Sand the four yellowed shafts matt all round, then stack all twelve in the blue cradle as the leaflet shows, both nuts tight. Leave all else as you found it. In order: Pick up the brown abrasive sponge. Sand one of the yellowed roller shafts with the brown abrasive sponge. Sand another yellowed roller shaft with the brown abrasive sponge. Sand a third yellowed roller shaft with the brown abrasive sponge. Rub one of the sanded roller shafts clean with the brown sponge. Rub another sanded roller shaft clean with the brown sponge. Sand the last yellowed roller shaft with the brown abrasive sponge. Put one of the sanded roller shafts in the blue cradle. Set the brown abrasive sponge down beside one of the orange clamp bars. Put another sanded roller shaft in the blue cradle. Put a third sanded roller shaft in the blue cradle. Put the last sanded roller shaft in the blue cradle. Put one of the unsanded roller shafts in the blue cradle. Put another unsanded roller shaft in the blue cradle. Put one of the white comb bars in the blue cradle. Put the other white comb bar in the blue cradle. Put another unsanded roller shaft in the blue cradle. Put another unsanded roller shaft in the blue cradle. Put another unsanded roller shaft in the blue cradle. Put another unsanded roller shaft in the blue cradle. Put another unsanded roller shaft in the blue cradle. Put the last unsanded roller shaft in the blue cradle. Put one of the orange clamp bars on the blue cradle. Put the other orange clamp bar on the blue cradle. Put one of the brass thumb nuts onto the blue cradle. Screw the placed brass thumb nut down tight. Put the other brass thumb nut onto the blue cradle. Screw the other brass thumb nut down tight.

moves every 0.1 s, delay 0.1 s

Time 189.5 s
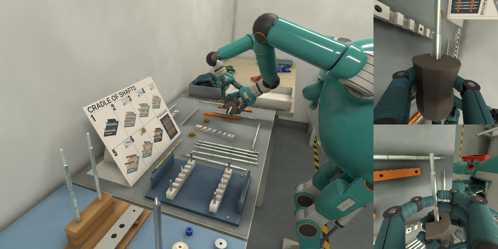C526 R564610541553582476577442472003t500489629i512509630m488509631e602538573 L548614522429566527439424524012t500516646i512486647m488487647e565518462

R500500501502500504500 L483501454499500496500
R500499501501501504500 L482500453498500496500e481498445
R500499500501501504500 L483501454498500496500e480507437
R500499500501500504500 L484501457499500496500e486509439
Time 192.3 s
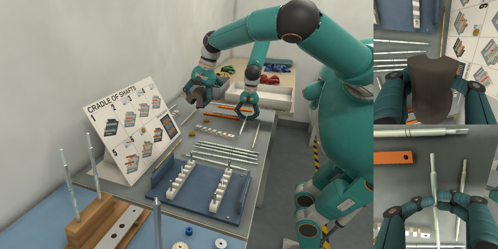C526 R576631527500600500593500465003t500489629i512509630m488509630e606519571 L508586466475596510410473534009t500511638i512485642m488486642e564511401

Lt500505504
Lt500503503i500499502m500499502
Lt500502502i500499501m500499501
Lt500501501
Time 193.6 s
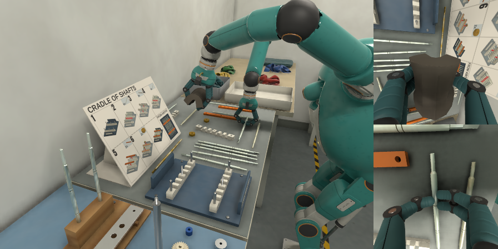C526 R576640528500600500593500464003t500489629i512509630m488509630e604526571 L508586467475596510410473535026t500523646i512479647m488480646e564511401

R500504500e498501496
R500502500 Lm500501500
hold
hold
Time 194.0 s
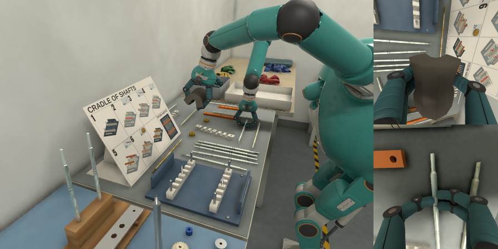C526 R576642528500600500593500464003t500489629i512509630m488509630e603526570 L508586466475596510410473534026t500523646i512479647m488480647e564511401

Li500501500
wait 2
Rt500509495i500492496m500491495
Rt500501500i500499500m500499500
Rt500498500i500501500m500501500
Rt500497500i500503500m500503500
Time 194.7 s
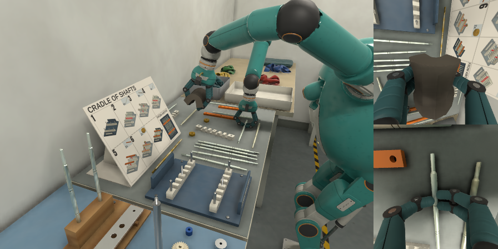C526 R576642528500600500593500464004t500489630i512509630m488509630e603526570 L508586467475596510410473535027t500523646i512479647m488480647e564511401

Rt500496500i500504500m500504500
Rt500494500i500507500m500507500
hold
hold
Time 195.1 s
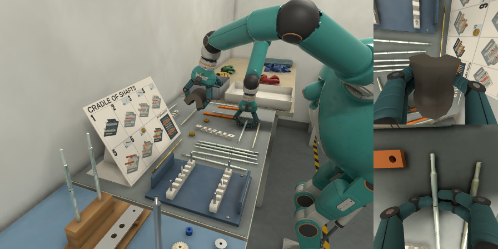C526 R577642528500600500593500464011t500485630i512513630m488513630e603527570 L508586467475596510410473535027t500523646i512479647m488480647e564511401

hold
hold
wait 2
R500494500i500501500m500501500
R500488501500501500500
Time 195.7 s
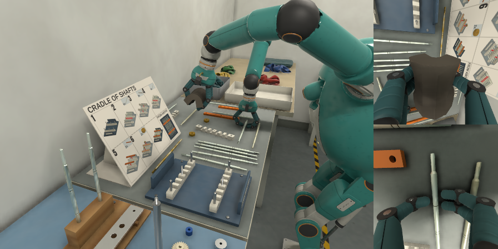C526 R577642528500600500593500464019t500481629i512517630m488517630e603526570 L508586467475596510410473535027t500523646i512479647m488480647e564511401

R498483503500507500500
R495482507500515500500
R490486513500528500500e506491505
R486493519499540500500e506499510
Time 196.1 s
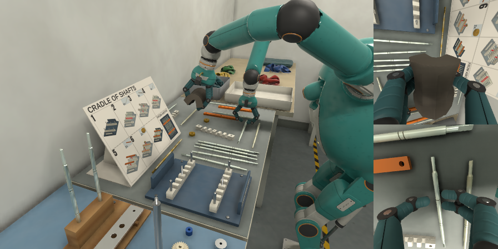C526 R575635530500600500586500450020t500481629i512518630m488518630e606521572 L508586467475596510410473535027t500523646i512479647m488480647e564511401

R484497522499545500500e506506514
R484497522499546500500e505503510
R484497522500547500500e503502506
R484497522500548500500e504507510
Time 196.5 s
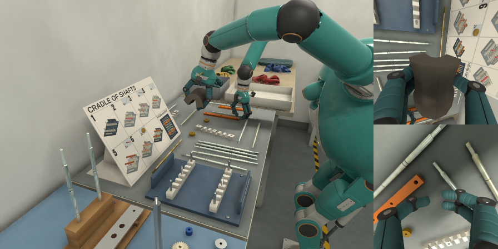C526 R569633538500600499544500410020t500481629i512518630m488518630e608523576 L508586467475596510410473535027t500523646i512479647m488480647e564511401

R484497522499547500500e504507510
R483497523499547501500e502502504
R484498523500547500500e501505504
R483497521500547500500e502507506
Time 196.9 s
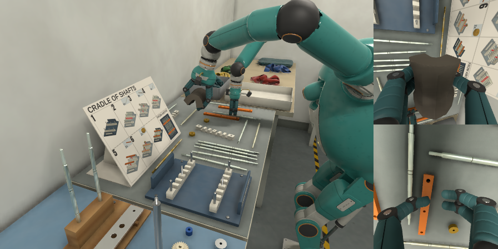C526 R561632549500600500466500406020t500481629i512518630m488518630e610525580 L508586467475596510410473535027t500523646i512479647m488480647e564511401

R484498522500547501500e500506503
R483497522500547501500
R484497522499547501500e500507503
R485498522499547501500
